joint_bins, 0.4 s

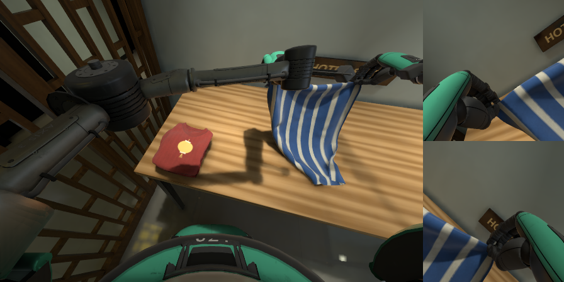R joints 12 104 -19 99 94 -13 10, 557 -489 1060, 44 2 -90, 90 3 44, 0, tips 17 48 121, 20 59 126, 3 55 124, -12 52 122, -27 54 110. L joints 90 -5 -86 81 23 -78 80, 555 -206 1063, 44 -8 -90, -88 16 -44, 0, tips 15 -47 121, 20 -58 127, 3 -53 124, -13 -49 122, -27 -51 109. Torso joints 276. Base. Head 0 48. Camera 118 0 1321, 60 0 -80, 0 -100 0

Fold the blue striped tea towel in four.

176 132 101 142 40 127 221 0 128 128 128 128 128 128 128 128 128 128 128 128 128 128 128 150 136 125 129 127 151 128 0 128 128 128 128 128 128 128 128 128 128 128 128 128 128 128 129 128 128 128 128 128
